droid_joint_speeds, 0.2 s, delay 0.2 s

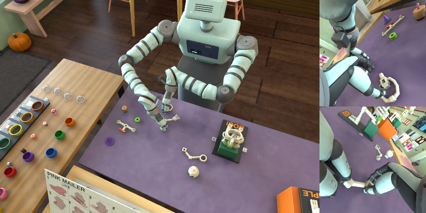R joints 82 49 -63 88 99 -61 9, 608 -61 29, 0 1 -100, 48 88 1, 16, tips 14 22 107, 18 51 106, 3 50 107. L joints 96 18 -75 102 88 -127 149, 484 -89 43, 1 1 -100, -100 -9 -1, 58, tips 13 -4 104, 18 -74 105, 3 -74 105. Torso joints 127. Base. Camera 1125 230 1098, -49 -28 -82, -40 91 -7

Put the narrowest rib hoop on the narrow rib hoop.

[0.00, 0.00, 0.00, 0.00, 0.00, 0.00, 0.00, 0.99, 0.000, 0.000, 0.000, 0.000, 0.000, 0.000, 0.000, 0.000, 0.000, 0.00, 0.00, 0.00, 0.00, 0.00, 0.00, 0.00, 0.28, 0.000, 0.000, 0.000, 0.000, 0.000, 0.000, 0.000, 0.000, 0.000, 0.000, 0.000, 0.000, 0.00]
